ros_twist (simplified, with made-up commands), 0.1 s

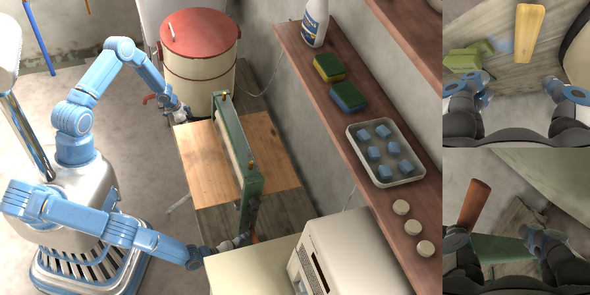R 738 -23 627, 77 47 -42, -4 -63 -78, 74, tips 0 -80 111, 6 12 112, -16 21 117. L 334 577 579, 46 10 -88, -21 98 0, 73, tips 0 49 116, 15 -47 118, -16 -47 117. Camera 784 -669 2163, -13 58 -80, 97 26 3

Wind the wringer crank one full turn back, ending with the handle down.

right_twist: {linear: {x: -0.094, y: -0.052, z: 0.028}, angular: {x: 0.00, y: 0.00, z: 0.00}}
right_gripper: {position: 0.070}
right_thumb: {thumb_x: 0.000, thumb_y: 0.115, thumb_z: -0.005}
right_index: {index_x: 0.030, index_y: 0.191, index_z: 0.031}
right_middle: {middle_x: 0.000, middle_y: 0.152, middle_z: 0.001}
left_twist: {linear: {x: 0.000, y: 0.000, z: 0.000}, angular: {x: 0.00, y: 0.00, z: 0.00}}
left_gripper: {position: 0.074}
left_thumb: {thumb_x: 0.000, thumb_y: 0.000, thumb_z: 0.000}
left_index: {index_x: 0.000, index_y: 0.000, index_z: 0.000}
left_middle: {middle_x: 0.000, middle_y: 0.000, middle_z: 0.000}
